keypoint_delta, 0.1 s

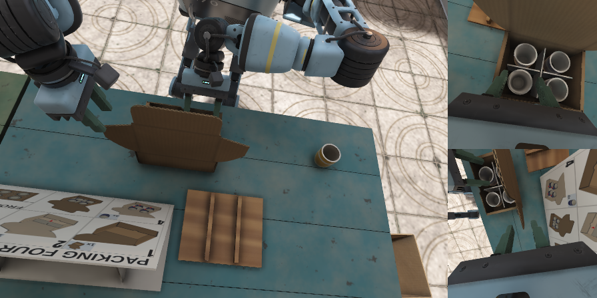R -155 465 265, 24 97 -2, -8 0 -100, 36. L 36 609 356, -5 81 -59, -100 0 8, 59. Base. Camera 697, 14 90 41, 99 -16 0

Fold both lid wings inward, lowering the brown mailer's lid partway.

R500500500 L509459493516503507469501501 B500500500
